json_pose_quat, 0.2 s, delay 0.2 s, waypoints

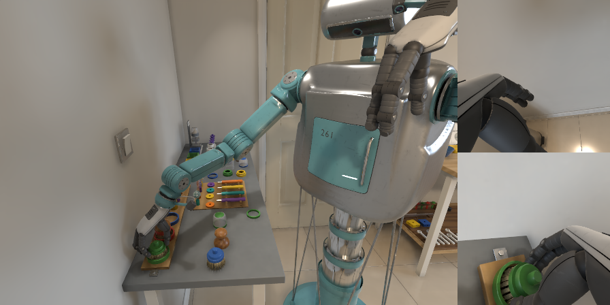R 636 -251 46, -1 -3 -100, 100 2 -1, 44, tips 15 12 124, 24 72 126, 7 71 125. L 396 231 492, 0 0 -100, -100 0 0, 96, tips 15 12 123, 21 -106 124, 4 -106 125. Base. Camera 751 355 570, -52 -77 -37, -82 57 -5
{"right": {"position": [0.636, -0.251, 0.046], "rotation": [0.007, 0.699, 0.715, -0.012], "gripper": 0.044, "thumb": [0.015, 0.012, 0.124], "index": [0.024, 0.072, 0.126], "middle": [0.007, 0.071, 0.125]}, "left": {"position": [0.396, 0.231, 0.492], "rotation": [0.000, 0.707, -0.707, 0.000], "gripper": 0.096, "thumb": [0.015, 0.012, 0.123], "index": [0.021, -0.106, 0.124], "middle": [0.004, -0.106, 0.125]}, "base": [0.000, 0.000, 0.000]}

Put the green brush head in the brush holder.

{"right": {"position": [0.637, -0.251, 0.046], "gripper": 0.051, "thumb": [0.015, 0.009, 0.124], "index": [0.025, 0.076, 0.126], "middle": [0.007, 0.076, 0.125]}, "left": {"position": [0.396, 0.231, 0.491]}, "base": [0.000, 0.001, 0.001]}
